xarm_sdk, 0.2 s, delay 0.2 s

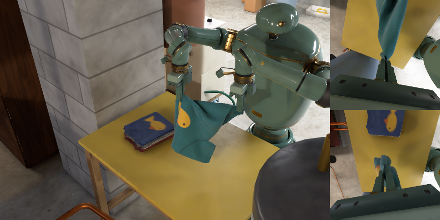R 579 -95 330, 0 0 -100, -96 -27 0, 7. L 492 139 349, -2 0 -100, -97 -25 2, 4. Base. Camera 1382 776 1098, -52 -63 -58, -75 66 -3
right.set_servo_cartesian([579.1, -94.7, 330.3, -179.9, -0.2, -74.2])
right.set_gripper_position(51)
left.set_servo_cartesian([492.3, 138.8, 348.9, 179.1, 0.1, -75.5])
left.set_gripper_position(29)
base.move(0.0, 0.0, 0.0)

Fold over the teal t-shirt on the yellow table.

right.set_servo_cartesian([559.6, -106.6, 346.6, -180.1, -0.1, -83.0])
right.set_gripper_position(36)
left.set_servo_cartesian([523.3, 143.9, 371.9, 179.6, -0.1, -85.4])
left.set_gripper_position(0)
